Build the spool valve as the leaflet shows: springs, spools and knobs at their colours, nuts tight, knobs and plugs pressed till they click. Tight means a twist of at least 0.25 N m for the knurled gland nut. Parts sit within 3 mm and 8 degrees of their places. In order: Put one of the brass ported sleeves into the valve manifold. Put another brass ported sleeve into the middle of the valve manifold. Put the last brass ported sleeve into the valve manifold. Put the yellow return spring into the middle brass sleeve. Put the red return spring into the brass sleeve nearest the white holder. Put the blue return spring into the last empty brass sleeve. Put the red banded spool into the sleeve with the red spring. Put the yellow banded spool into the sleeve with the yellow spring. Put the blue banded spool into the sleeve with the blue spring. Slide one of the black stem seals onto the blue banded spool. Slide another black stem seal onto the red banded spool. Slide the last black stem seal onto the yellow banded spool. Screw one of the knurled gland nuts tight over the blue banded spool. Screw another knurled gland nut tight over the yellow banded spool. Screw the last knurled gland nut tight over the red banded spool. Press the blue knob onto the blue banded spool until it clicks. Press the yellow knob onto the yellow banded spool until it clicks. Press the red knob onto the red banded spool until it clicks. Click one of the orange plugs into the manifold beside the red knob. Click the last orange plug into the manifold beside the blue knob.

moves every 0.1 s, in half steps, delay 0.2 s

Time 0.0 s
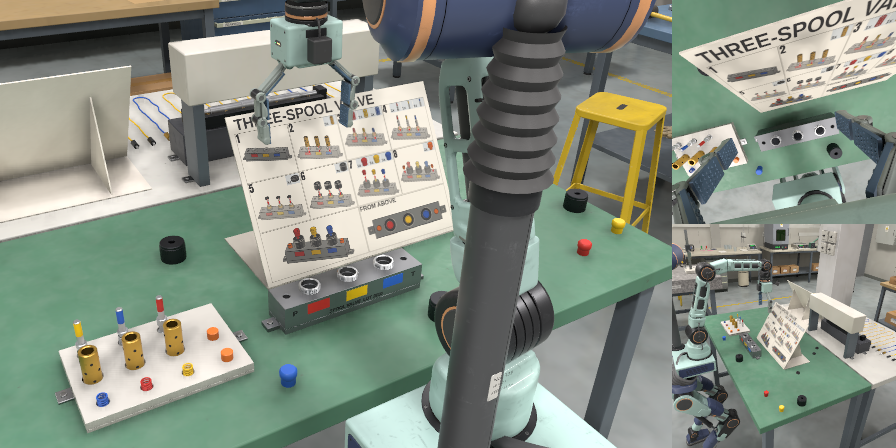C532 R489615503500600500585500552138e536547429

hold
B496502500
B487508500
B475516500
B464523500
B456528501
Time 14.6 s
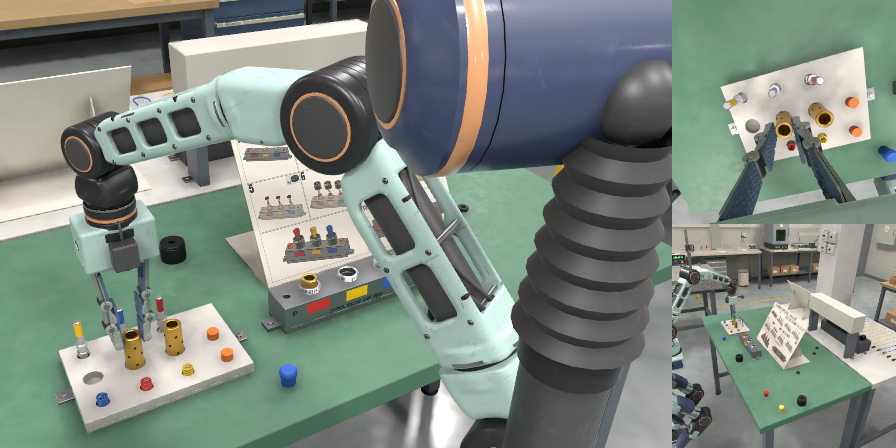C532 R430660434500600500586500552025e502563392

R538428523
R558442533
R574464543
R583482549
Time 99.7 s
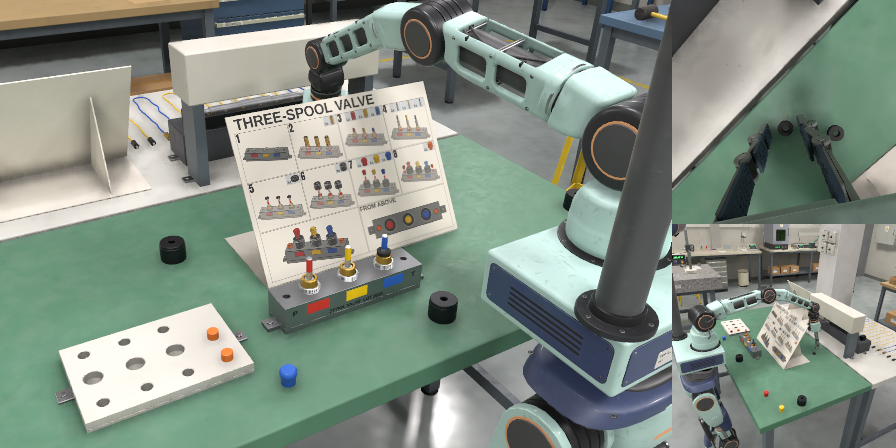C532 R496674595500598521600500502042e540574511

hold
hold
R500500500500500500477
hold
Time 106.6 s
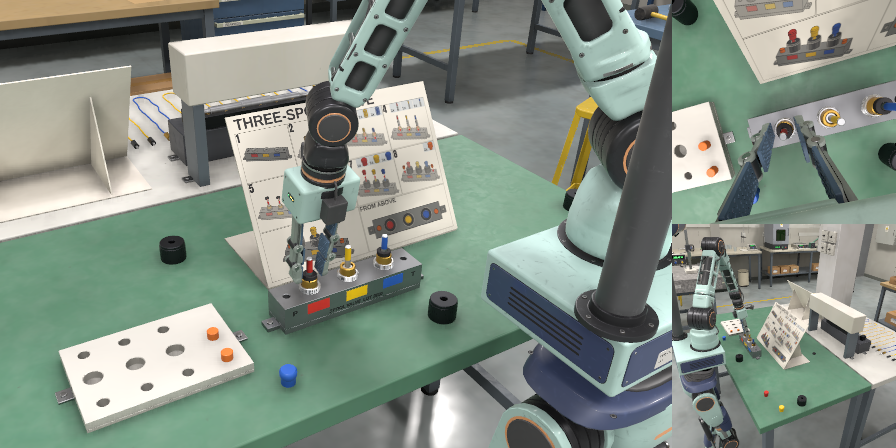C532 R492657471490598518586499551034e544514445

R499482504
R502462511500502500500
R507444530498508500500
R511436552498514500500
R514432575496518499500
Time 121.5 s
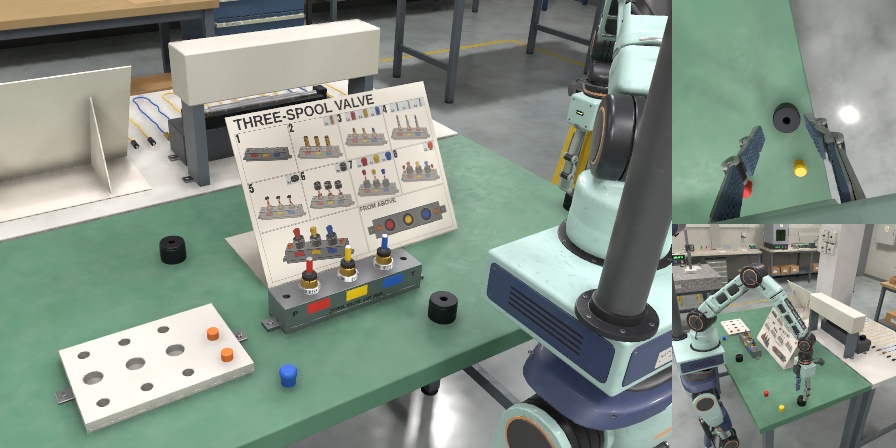C532 R630663565499600499586501552064e611530507

hold
R500502500
R499518504
R499532506
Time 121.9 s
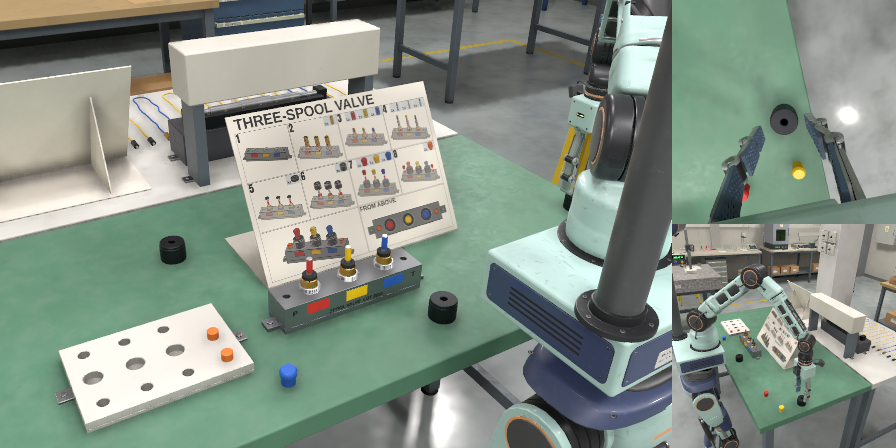C532 R630664565499600500586501552064e611530507

R499536504
R500528500
R500518500
R500512500
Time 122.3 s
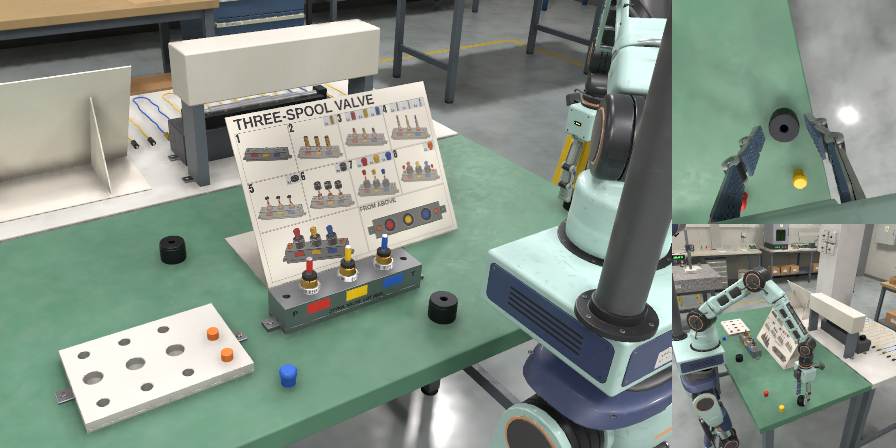C532 R630670566499600500586501552064e612533510

hold
hold
R500500500500500498460
R500500500500500500460
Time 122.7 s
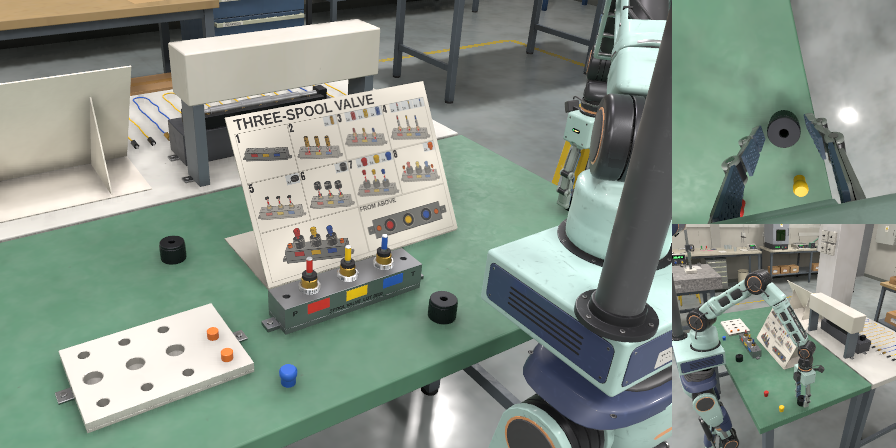C532 R630672566499600500586501552064e612535511

R500500500500500500460
R500500500500500500460
R500502500500500500490
R500502500500500500490
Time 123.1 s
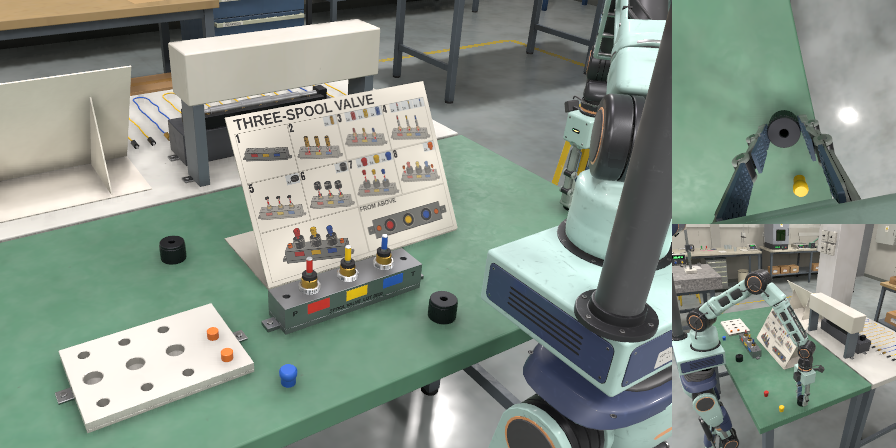C532 R630672566500600500586500552044e612535511

R500502500500500500490
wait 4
R498484500500498500500
R495466497500490500500
R484450488500470500500
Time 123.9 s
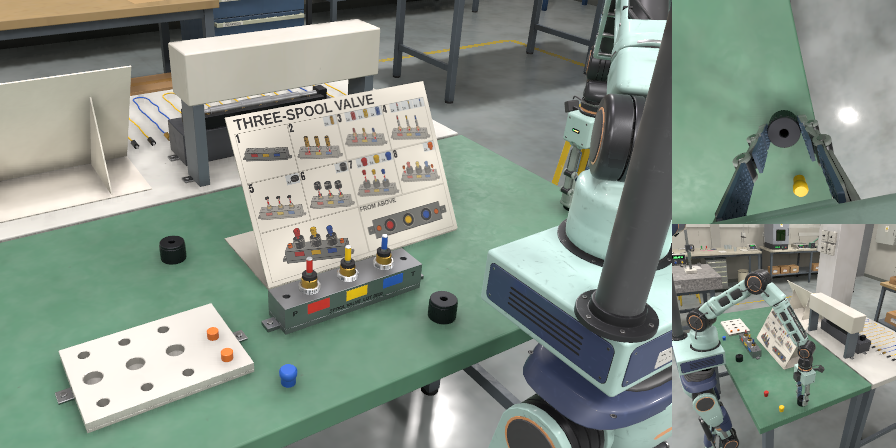C532 R630672566500600500586500552044e612535511

R470446477500446500500
R458450470500424500500
R450458466498410498500
R448462466498404498500
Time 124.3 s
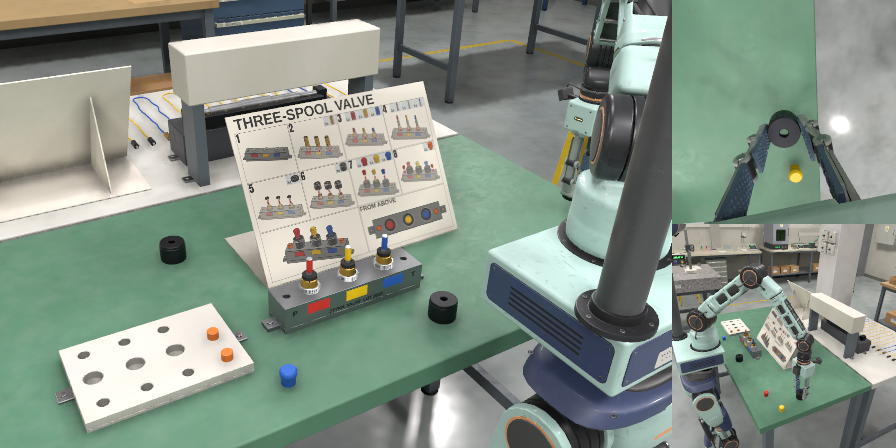C532 R626663563500600501572500570044e611528505

R447462463500404500500
R447462463500404502500
R449462464498404500500
R449464464498406500500
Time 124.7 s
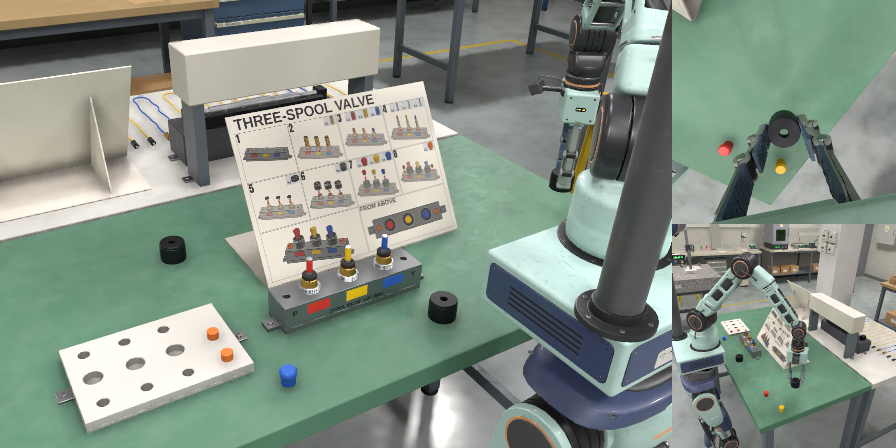C532 R615655556500600501510499599044e611519496

R450464466498408500500
R461470471498426500500
R472480479500448502500
R484490490500472502500
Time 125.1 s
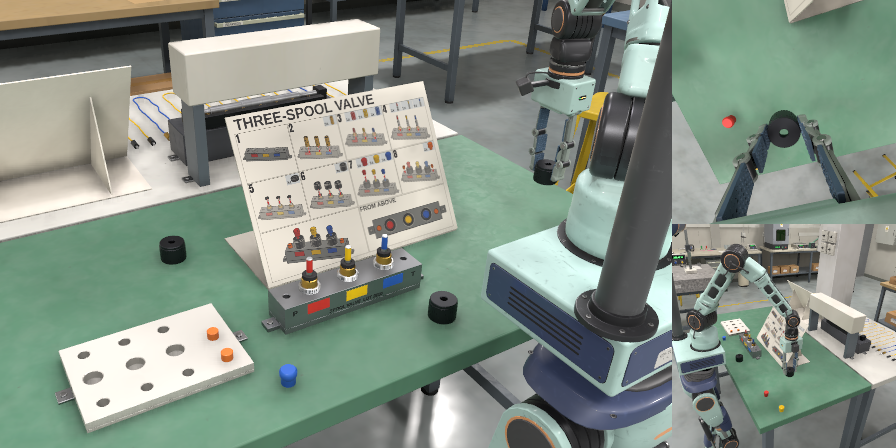C532 R604647548500600500441500581044e611513487

hold
hold
hold
hold
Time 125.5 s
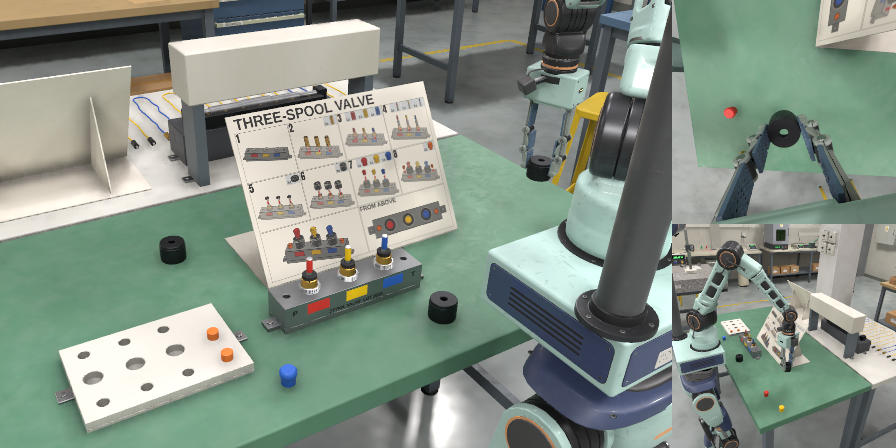C532 R600644545500600500423500564044e611511484

B499502500
B498506500
B497510500
B497514500
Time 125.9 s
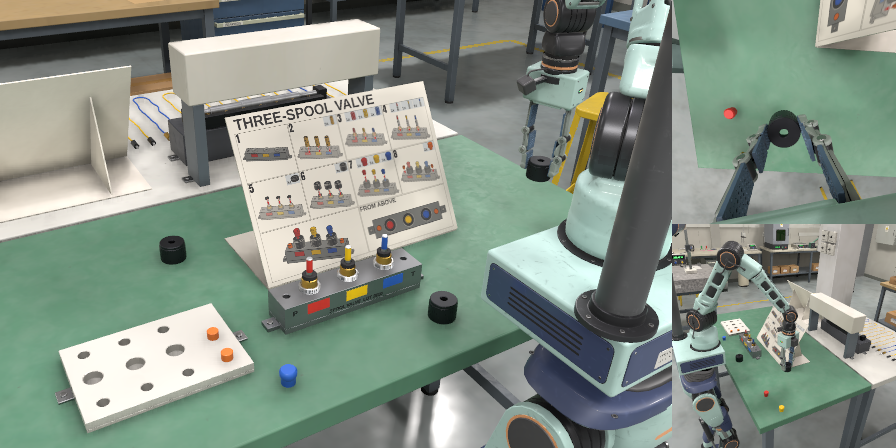C532 R600644545500600500424500565044e611511484

B496518500
B495522500
B494525500
B494528500
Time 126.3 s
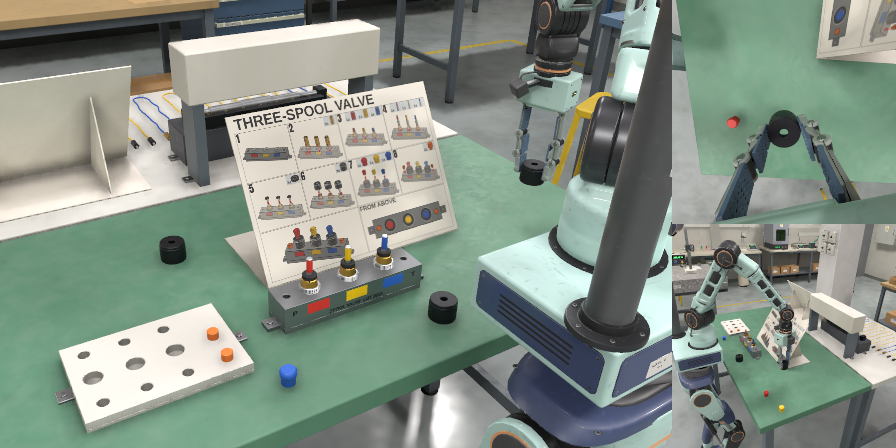C532 R595644540500600500424500565044e607511480

B493531499
B492533499
B492535500
B492536500
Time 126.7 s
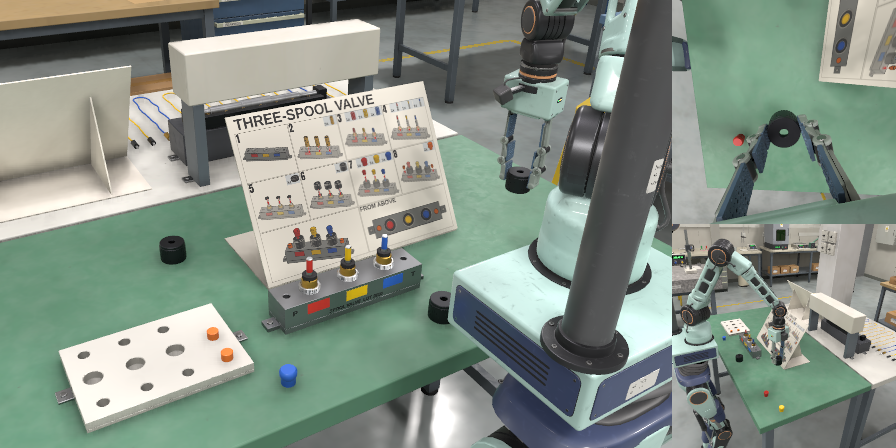C532 R586644531500600500424500565044e598511471

B491538500
B491538500
B491538500
B492537500
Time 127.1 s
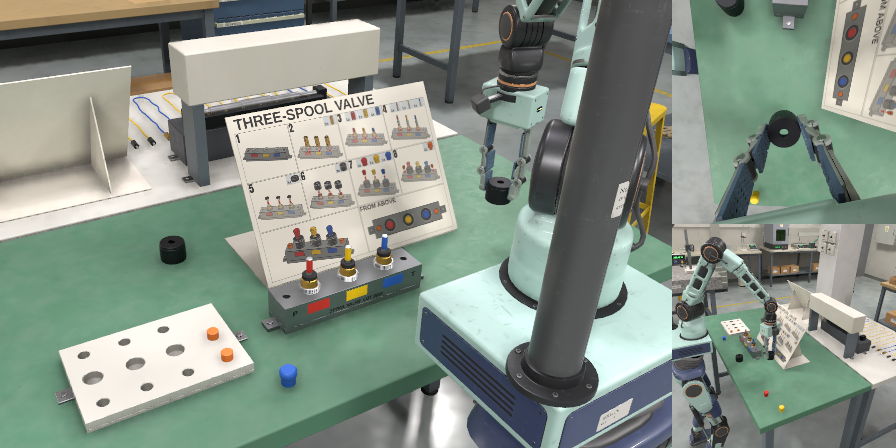C532 R574644519500600500424500565044e586511460

B492536500
B492536499
B492534499
B492532500
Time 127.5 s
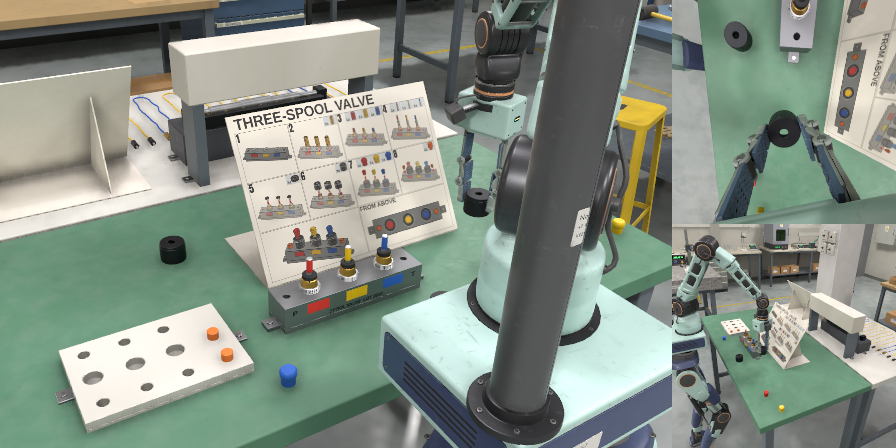C532 R562644508500600500424500565044e574511448

B493529500
B494526500
B495523500
B496520500
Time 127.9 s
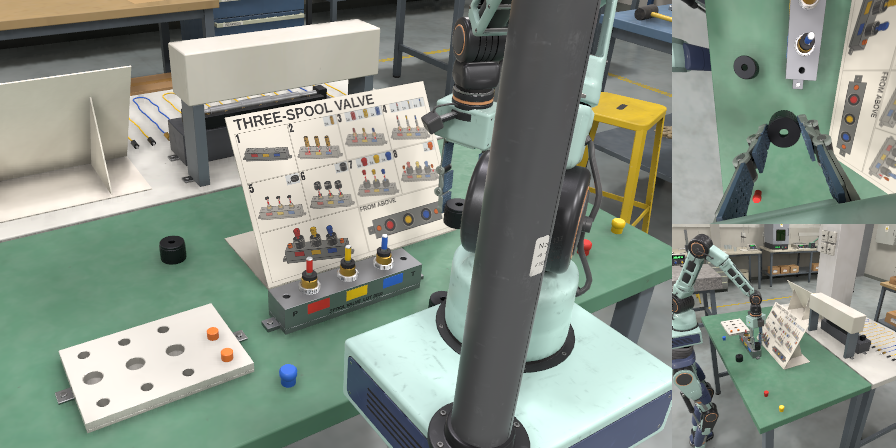C532 R552644498500600500424500565044e564511438

B496516500
B497512500
B498508500
hold
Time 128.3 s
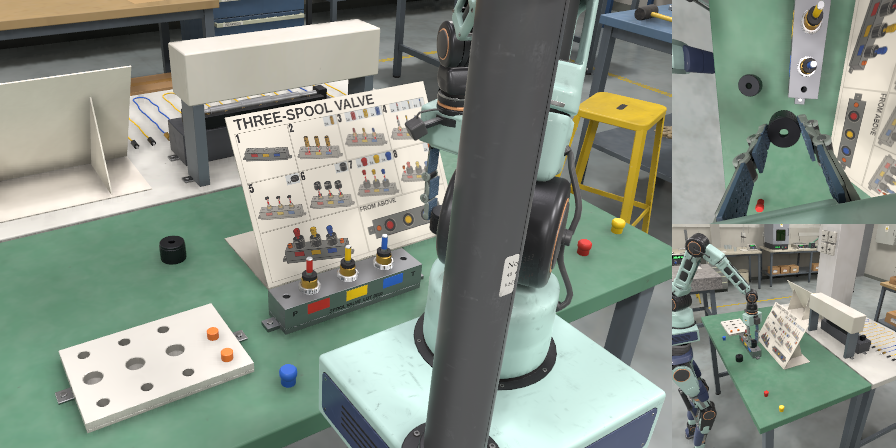C532 R546644492500600500424500565044e556511431

hold
hold
hold
hold
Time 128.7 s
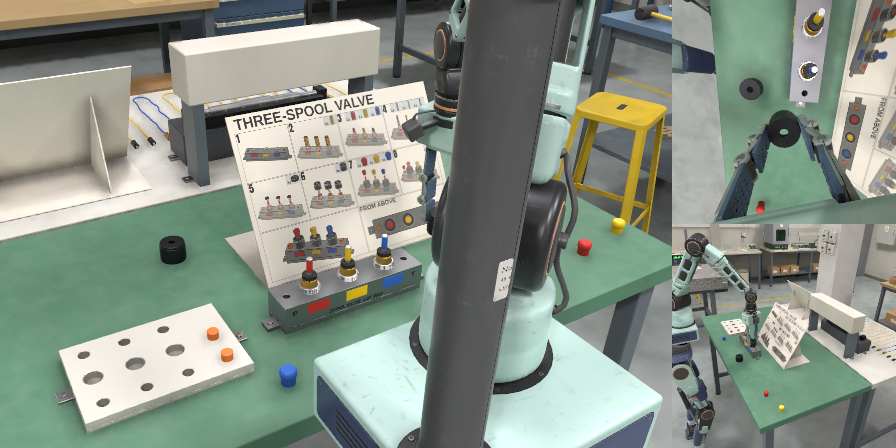C532 R545644491500600500424500565044e556511430

R498480500500498500500
R494464499500492500500
R480460498500472500500
R462468496500450500500
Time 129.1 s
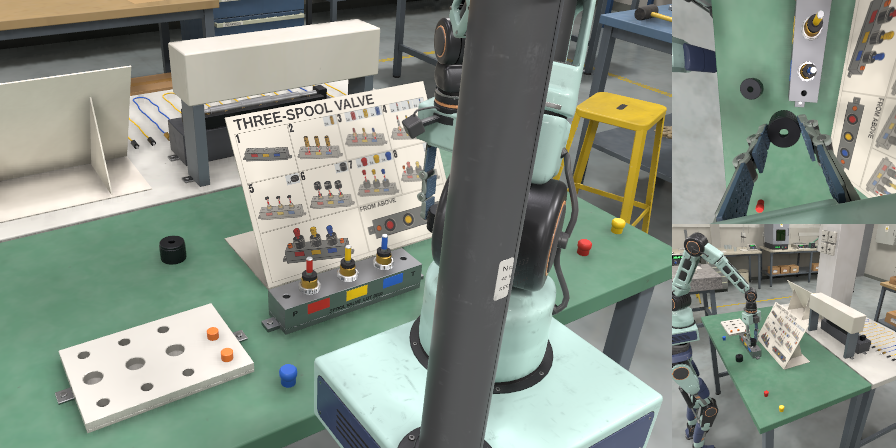C532 R545641491500600500423500564044e556510429

R444484496498426500500
R430500495498410500500
R429512496500408500500
R436516494500414500500
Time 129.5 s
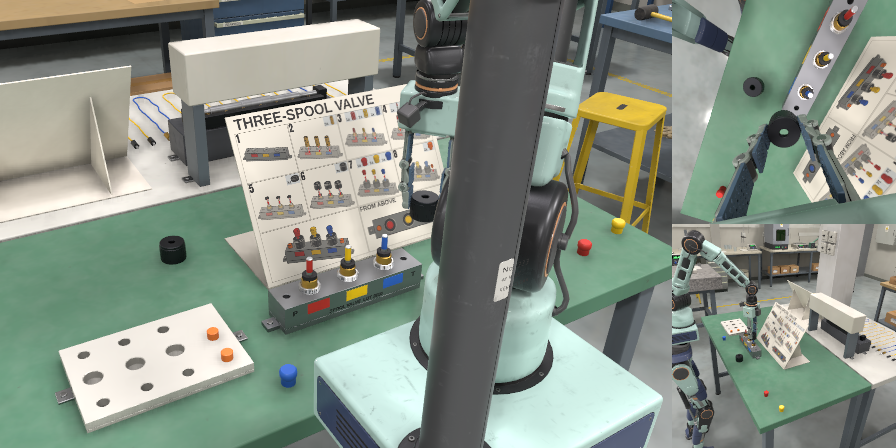C532 R536636490500600499403500525044e554508426

R456520494500440500500e511516525
R474522498500466502500e519518525
R490514500502486502500e517512514
R496504501e507504504
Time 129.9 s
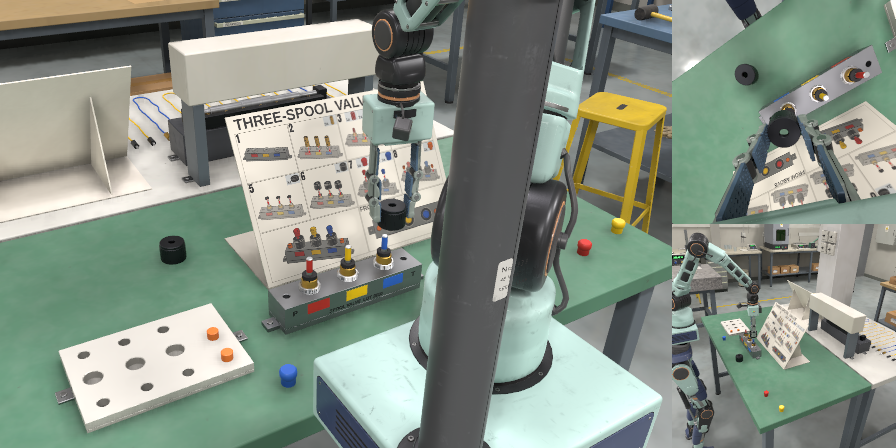C532 R524640489501600499404501471044e555511431

R498498500500500500500
R500498500
hold
hold
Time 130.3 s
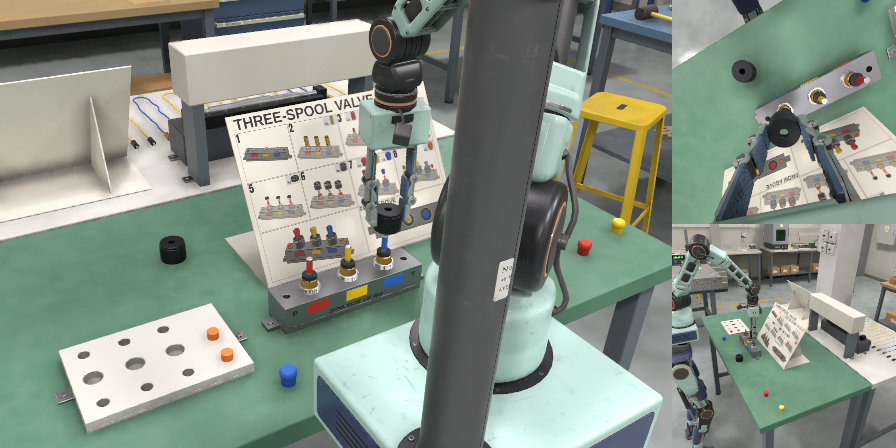C532 R523642489500600500405500467044e557513433

hold
R498512498
R495526495
R497538497
R498542500
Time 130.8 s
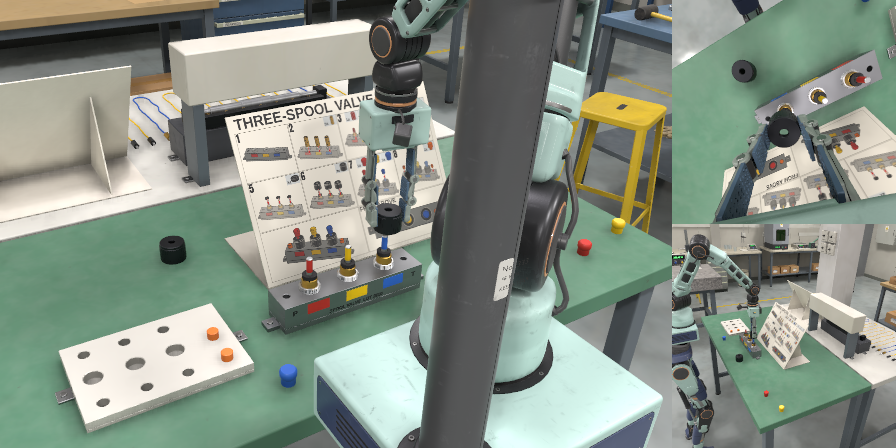C532 R523644489500600500405500467044e557514435

R500538498
R500528500
R500524500
R500526500
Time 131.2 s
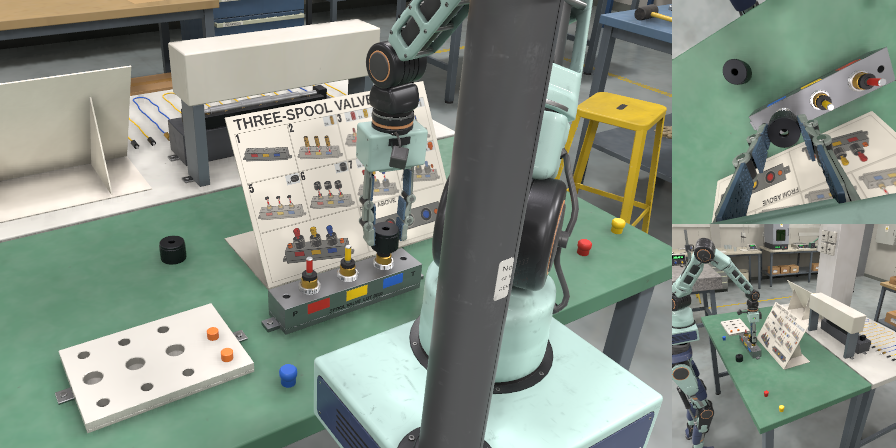C532 R522651489500600499405500467044e557517439

R500524498
R500518500
hold
R500504500
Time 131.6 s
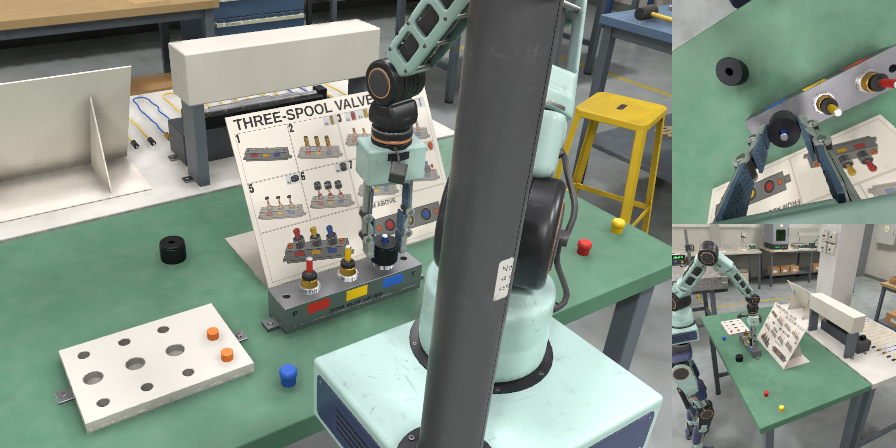C532 R522657489500600499405500467044e556520443

hold
hold
R500504500500546500500
R500504500500592500500
R500504500500610500500
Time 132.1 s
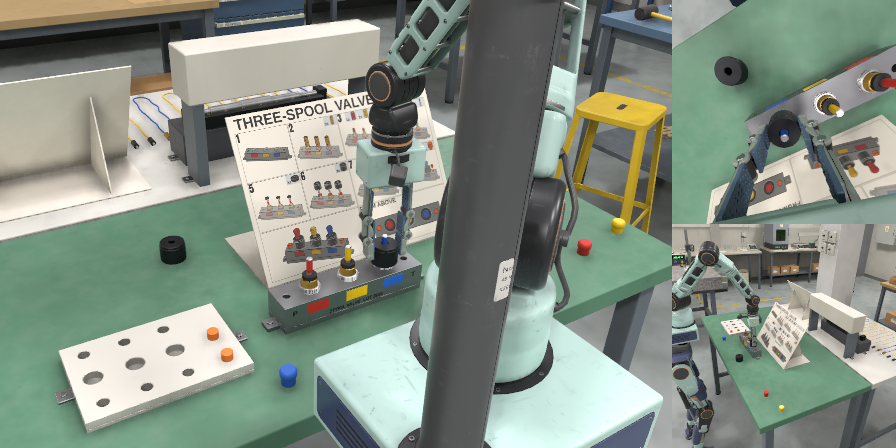C532 R522658489500600500405500467044e556520443

R500504500500612500500
R500504500500612500500
R500504500500612500500
R500504500500612502500
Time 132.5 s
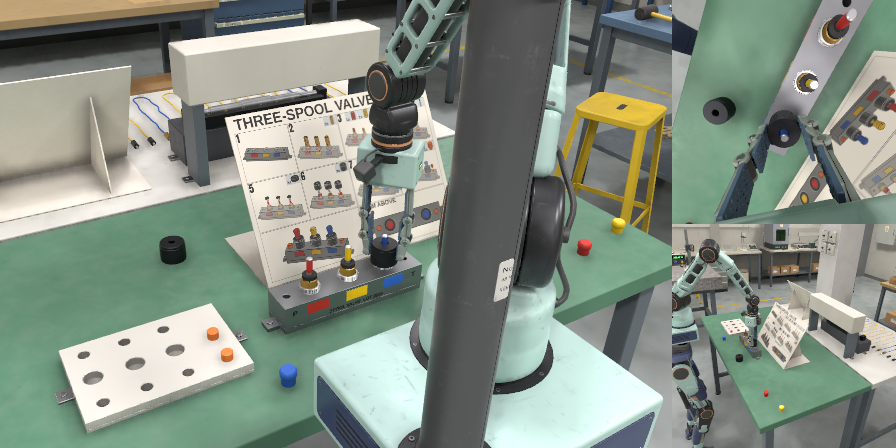C532 R522658489500600500408500540044e549518442

R500504500500612502500
R500504500500612500500
R500502500500612500500
R500502500500612500500
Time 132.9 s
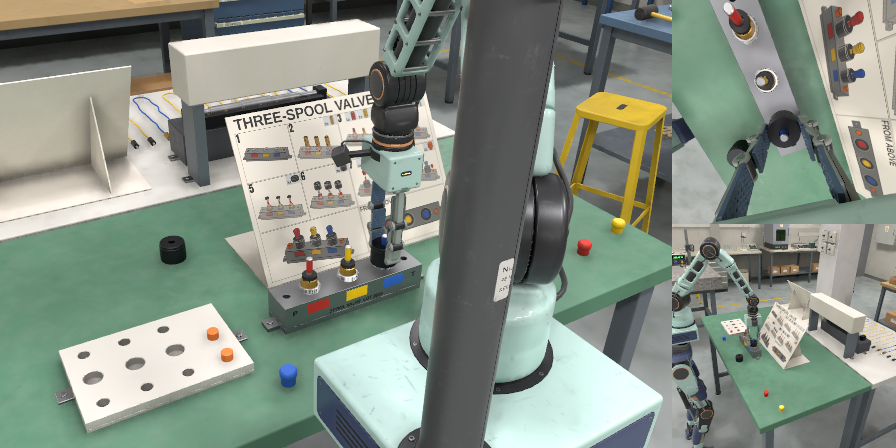C532 R522658489499600499467500595044e541516441

R498502500500612500500
R498502500500610502500
R498502500500610502500
R498502500500610502500
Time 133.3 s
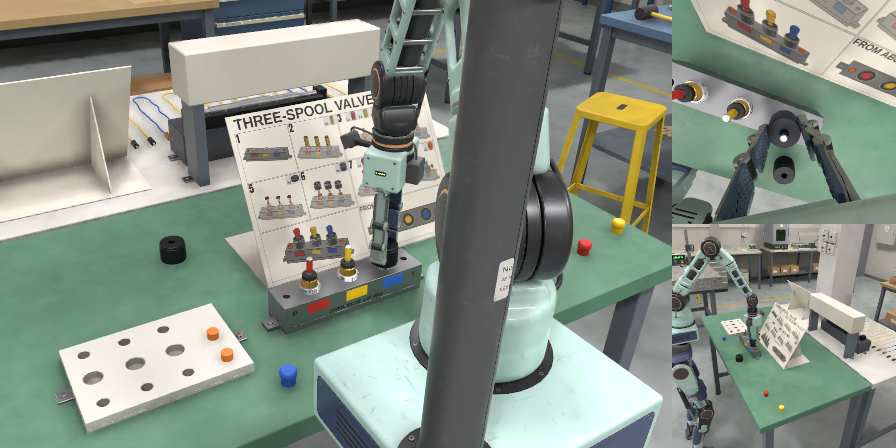C532 R522658489500600500549500587044e533515440

R498502500498610502500
R498502500498610502500
R498502500500610502500
R498502500500612502500
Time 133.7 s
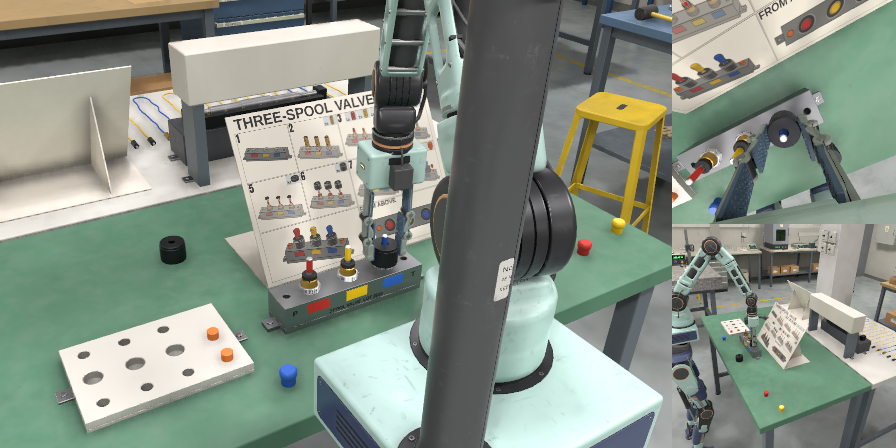C532 R522658489500600501597500523044e525515438

R498502500500610502500
R498502500500608502500
R498502500500610502500
R498502500502610502500
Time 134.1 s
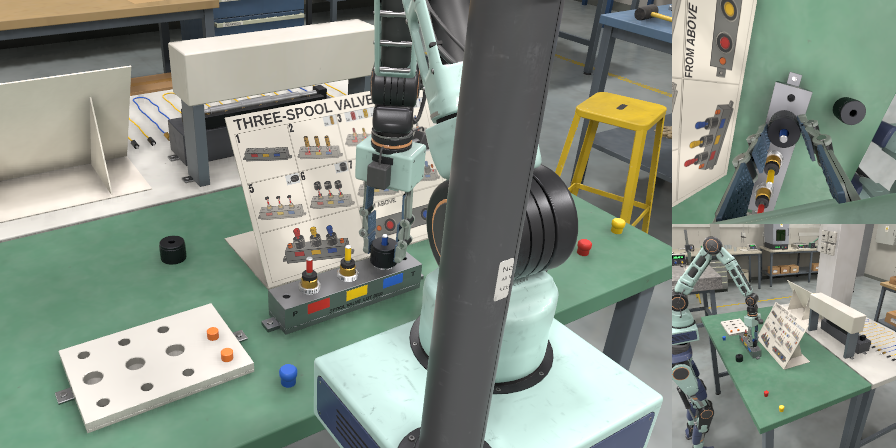C532 R523658489501600500582500443044e517517437

R496502499502610502500e454516494
R496502499500610502500
R496502499500610500500
R496502499500610500500
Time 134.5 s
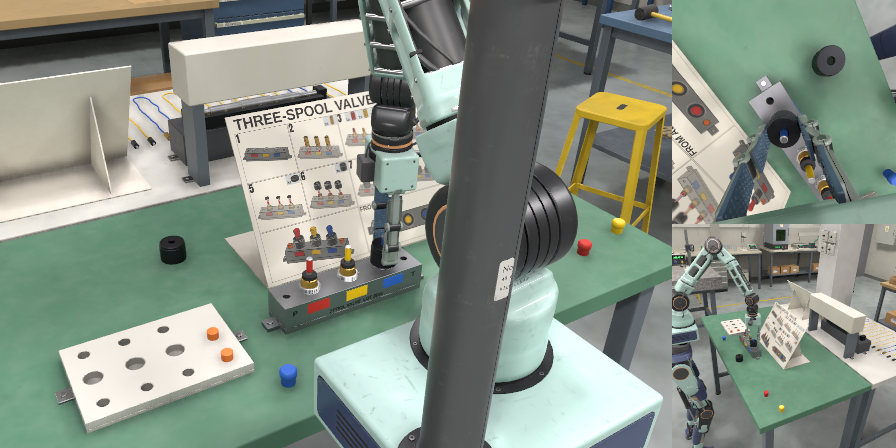C532 R523658489500600500514500401044e508519436

R496502499500608502500
R496502499500608502500
R496502499500610502500
R496502499498610502500
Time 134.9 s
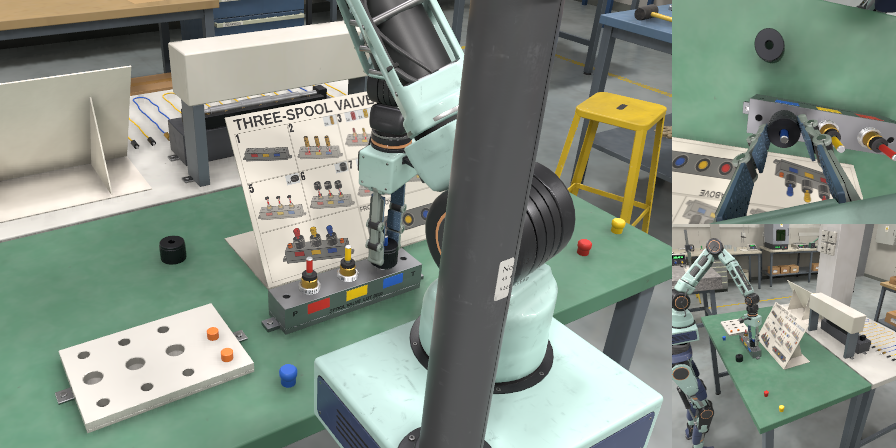C532 R523658489501600500436501423044e499523434

R496502499498602502500
R496502499500562502500
R496502499500522502500
hold
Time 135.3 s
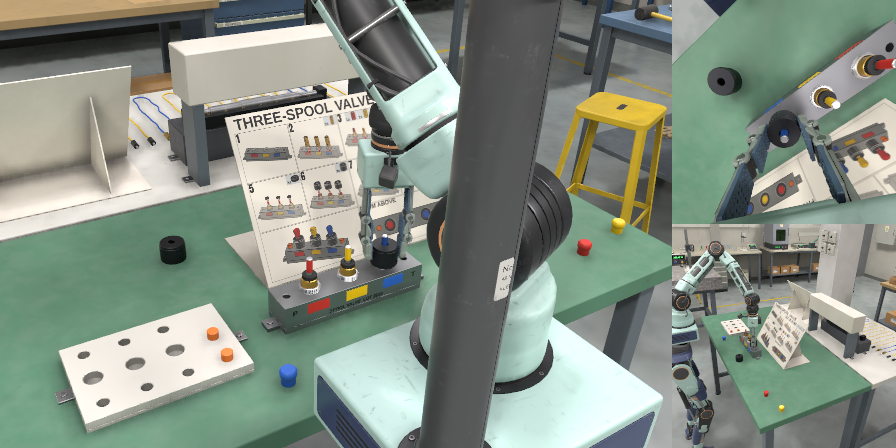C532 R523658489501600500400501499044e489529433

hold
R496504499500500502511
hold
hold
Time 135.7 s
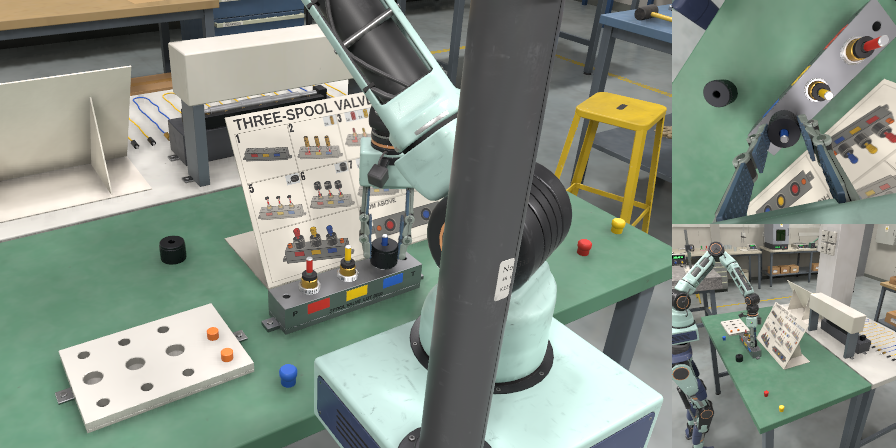C532 R523658489501600500400501503044e489529433

R502500500500498500500
R502500500500490500500
R500500500500452500500
R500500500500412500500
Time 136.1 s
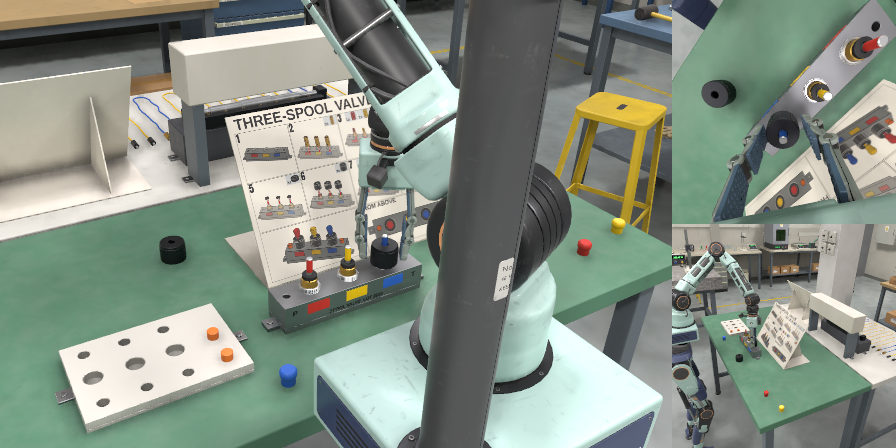C532 R522658489500600500400500502055e489529433

R502500500500394500500
R500500500500390498500
R500498500500390498500
R500498498500388500500
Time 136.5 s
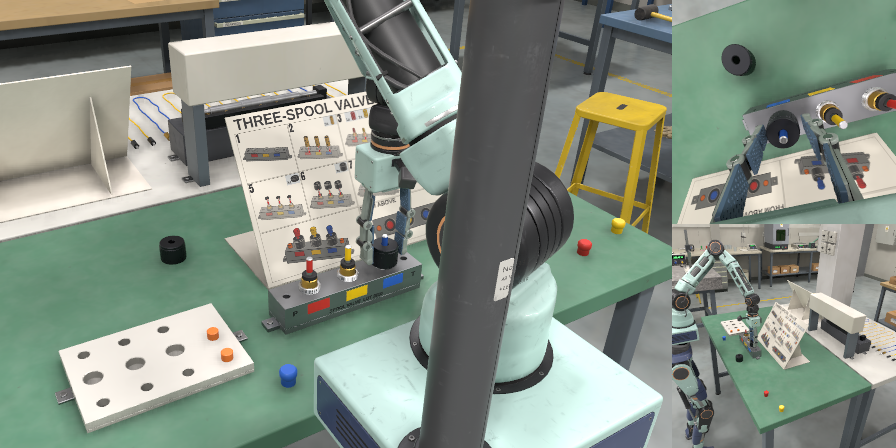C532 R522659489500600500419500441055e495525434

R502500500500388500500
R500500500500390500500
R498500500500390500500
R500500500500392500500
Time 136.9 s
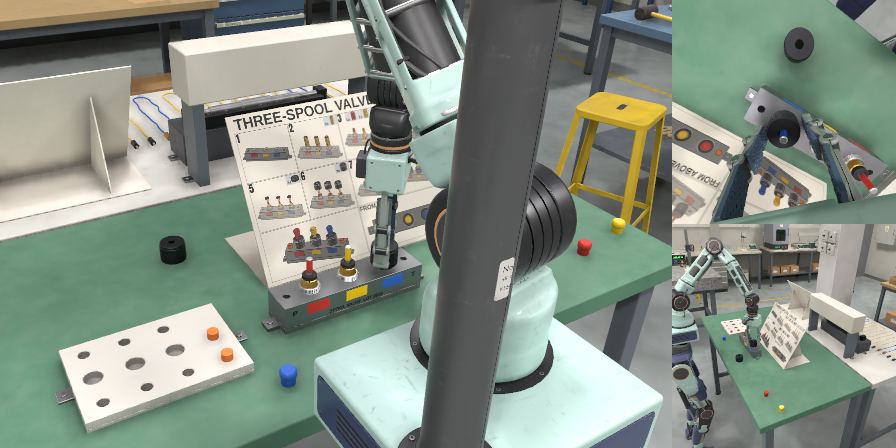C532 R522659489501600500490500400055e504521435

R502500502502390500500
R500500500500390500500
R500498500500390500500
R500498500500390500500
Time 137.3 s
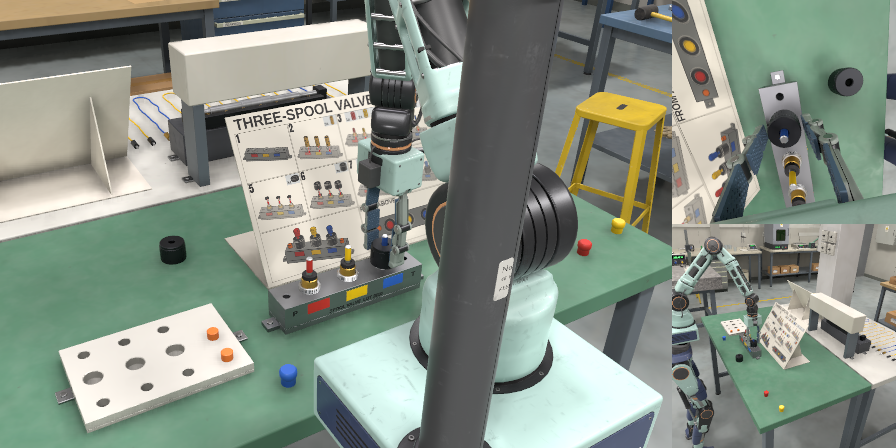C532 R522659489500600501567501426055e513518437

R502500500500388500500
R500500500500390498500
R500500500500390498500
R500500500500390500500
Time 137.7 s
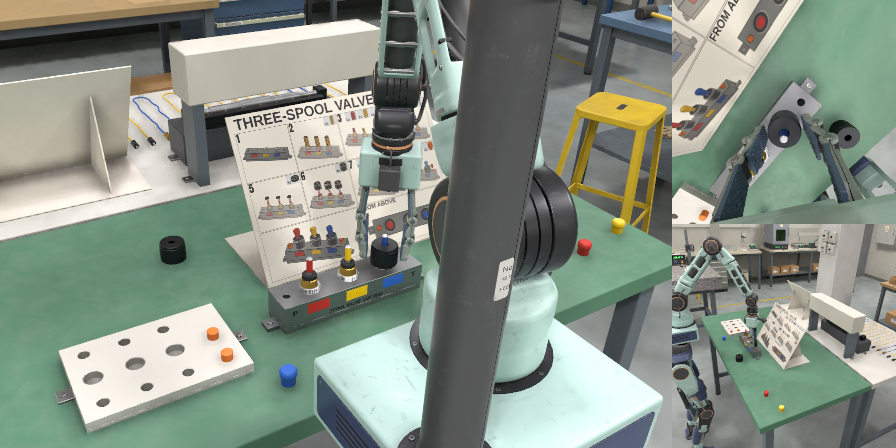C532 R522659489500600500600500501055e522516438

R500500500500390500500
R500500500500392500500
R500500498500388500500
R502500500500390500500
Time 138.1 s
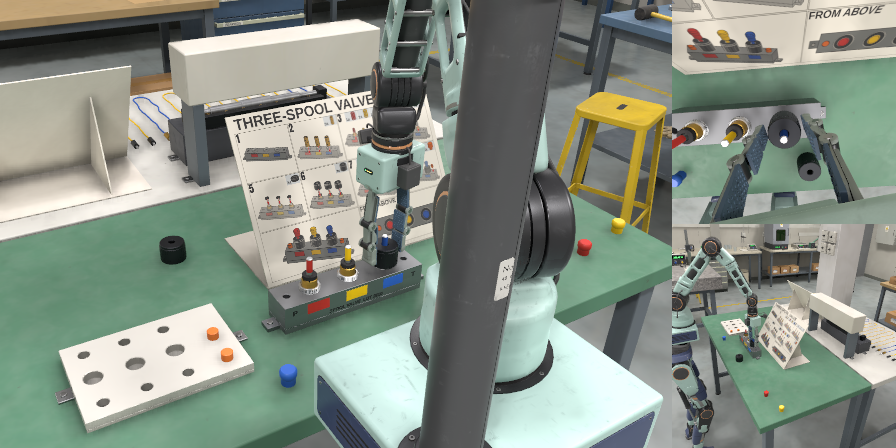C532 R522659489500600500567500575055e530516439

R500502500500392500500
R500502500500392500500
R500500500500390498500
R500498500500388498500
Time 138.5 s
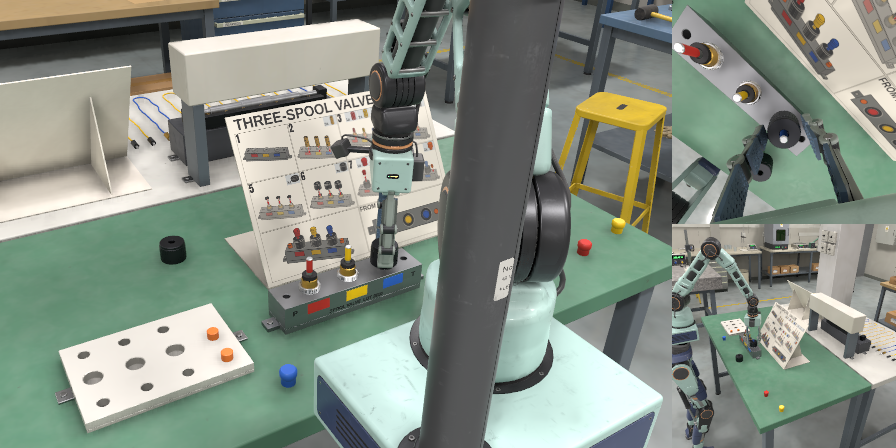C532 R522659489499600499490500599055e538516441

R500500498500392500500
R502502498500392500500e532508505
R500502500500390500500
R498500500500396500500
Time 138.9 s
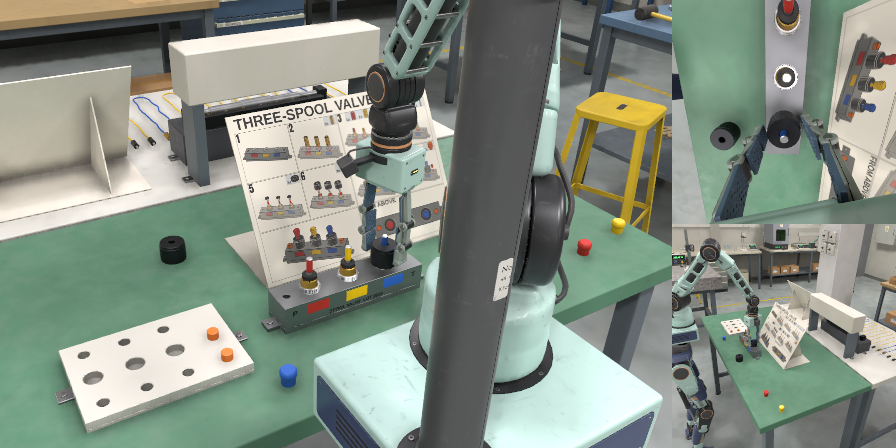C532 R522659489500600499419500559055e546517442

R500500500500436500500
R502500500500478500500
hold
R500500500500500500460
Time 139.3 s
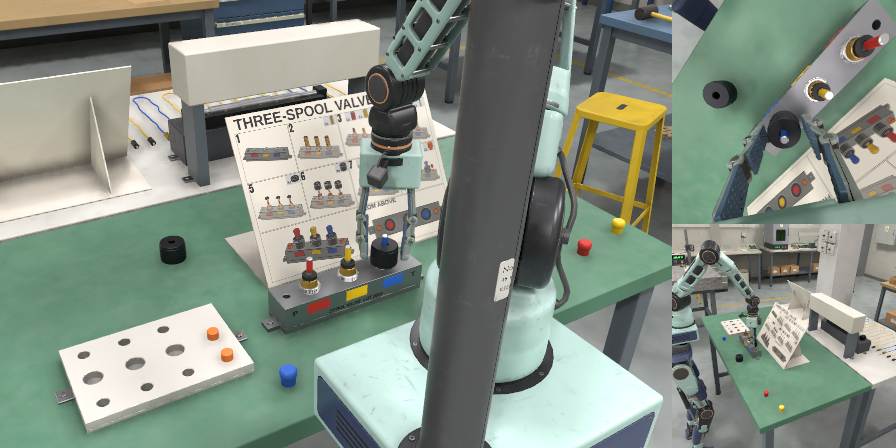C532 R522659489500600500400500503055e552519443

R500500500500500500460
R500500500500502500460
R500500500500502500460
R500500500500508500490
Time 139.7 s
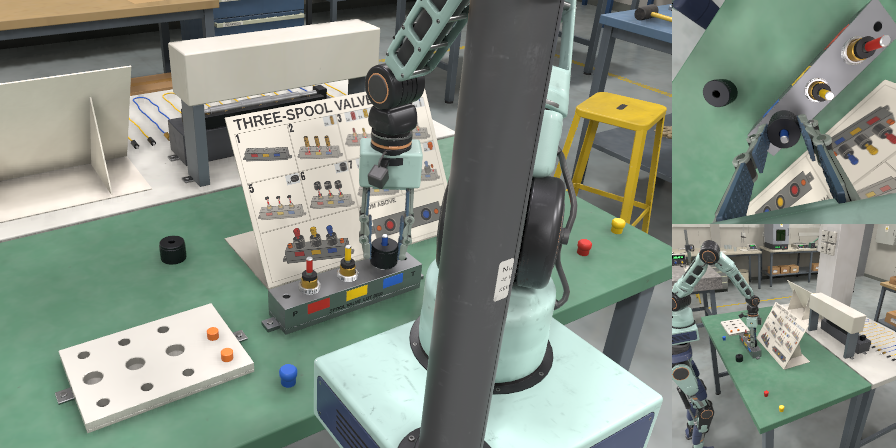C532 R522659489500600500400500502044e552519443

R500500500500546500490
R500500500500588500490
R500500500500608502500
R500500500500610502500
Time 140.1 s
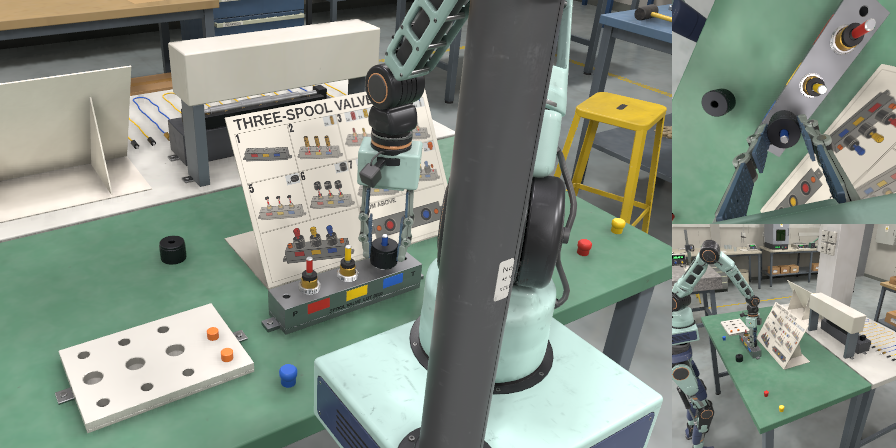C532 R522659489500600499407500536044e549518443

R500500500500610500500
R500500500500612500500
R500500500500612500500
R500500500500610500500
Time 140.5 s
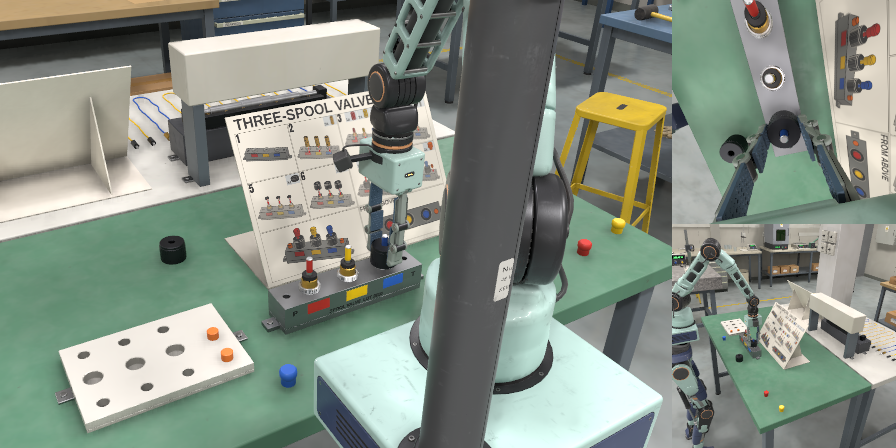C532 R522659489499600499464501593044e541517442

R500500500500610500500
R498500500500610500500
R498500500500610500500
R498500500500612500500
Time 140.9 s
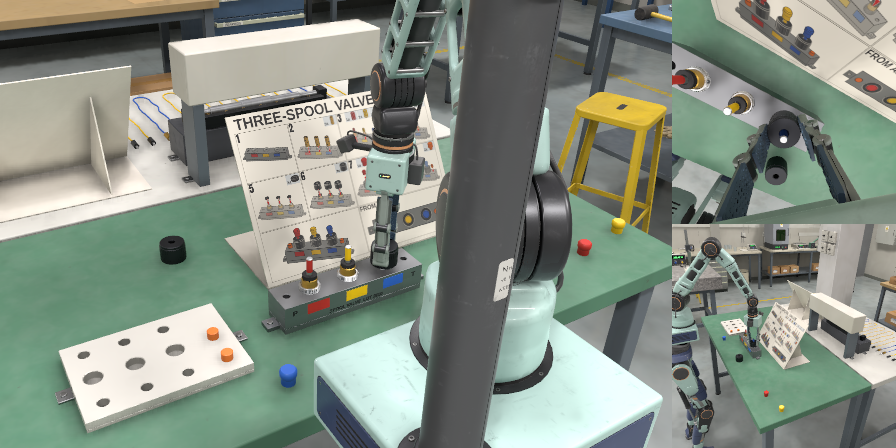C532 R522659489499600500536501593044e535516441

R498500500500610502500
R498500500500610502500
R498500500500612502500
R498500500500612502500
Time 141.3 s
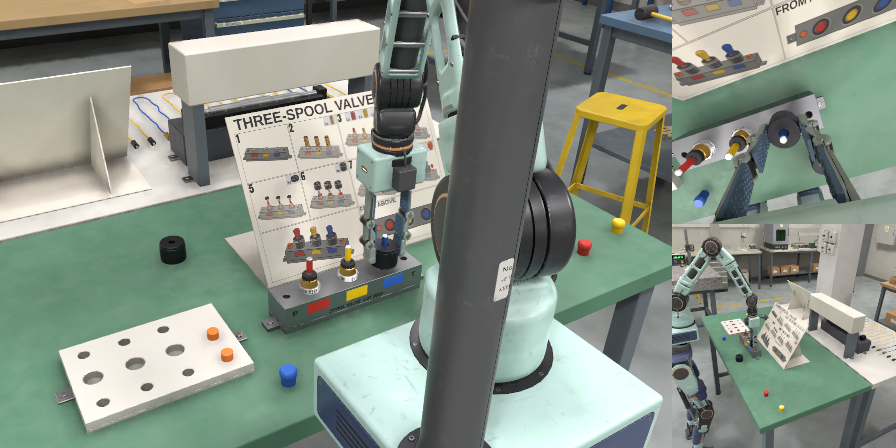C532 R522659489500600501593500536044e528516439

R498500500500610502500
R498500500500610502500
R498500500500610502500
R498500500500610502500e457510492
